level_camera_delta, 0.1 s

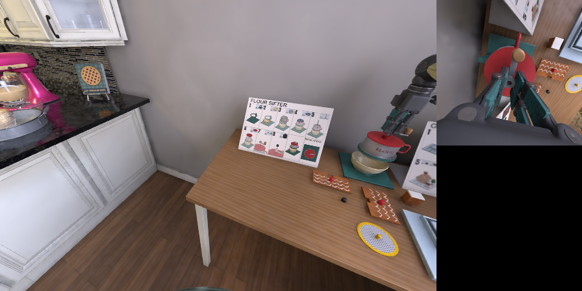R 726 335 590, 0 100 1, -45 1 -89, 16. Base. Camera 1397, 0 58 81, 100 0 0

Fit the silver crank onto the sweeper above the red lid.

R502501499500500500484 B500500500
